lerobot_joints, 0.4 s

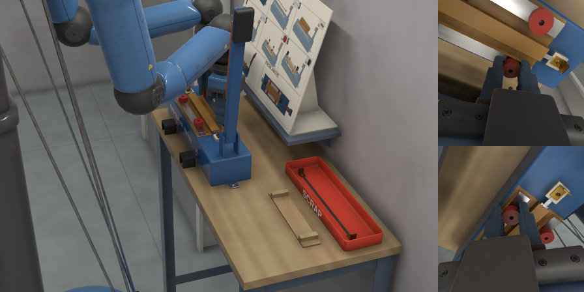R joints -29 7 92 0 -99 81, 431 -23 96, 0 0 -100, -79 -61 0, 23. L joints -16 5 94 0 -99 -156, 453 105 97, 0 0 -100, -13 99 0, 23. Torso joints 819. Base. Camera -326 -1362 974, 41 74 -53, 88 -48 0
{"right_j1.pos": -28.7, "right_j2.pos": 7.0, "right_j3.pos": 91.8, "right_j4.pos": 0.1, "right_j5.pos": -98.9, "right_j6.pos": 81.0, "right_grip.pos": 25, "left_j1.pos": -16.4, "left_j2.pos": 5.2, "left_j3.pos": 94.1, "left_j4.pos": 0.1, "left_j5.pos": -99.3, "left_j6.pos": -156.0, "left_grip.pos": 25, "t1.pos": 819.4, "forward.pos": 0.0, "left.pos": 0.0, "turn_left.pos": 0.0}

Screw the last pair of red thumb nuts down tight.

{"right_j1.pos": -28.7, "right_j2.pos": 6.9, "right_j3.pos": 91.9, "right_j4.pos": 0.1, "right_j5.pos": -99.0, "right_j6.pos": 83.3, "right_grip.pos": 41, "left_j1.pos": -16.5, "left_j2.pos": 5.1, "left_j3.pos": 94.3, "left_j4.pos": 0.1, "left_j5.pos": -99.4, "left_j6.pos": -158.1, "left_grip.pos": 41, "t1.pos": 819.4, "forward.pos": -0.1, "left.pos": -0.1, "turn_left.pos": 0.0}
